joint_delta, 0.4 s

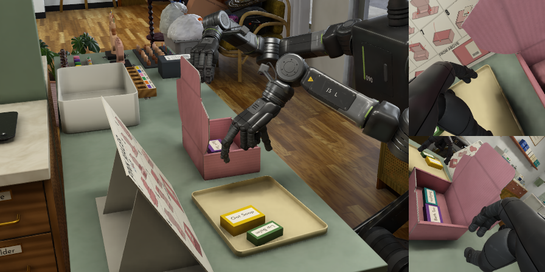R joints 71 51 -36 94 98 -67 -26, 574 -205 171, 20 32 -93, 50 78 38, 25, tips 15 27 124, 24 66 126, 6 67 125, -10 40 67, -21 39 59. L joints 84 44 -59 100 52 -88 55, 598 219 111, 1 -5 -100, -99 -14 0, 96, tips 15 12 123, 24 -106 124, 6 -106 125, -10 -40 66, -21 -39 59. Torso joints 184. Base. Camera 996 1285 636, -24 -89 -39, -96 28 -3

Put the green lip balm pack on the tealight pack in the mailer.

R501500500500500499501501t500500500i500500500m500500500r500500500l500500500 L475581531450520552436500t500501500i500500500m500500500r500500500l501500500 B500500500
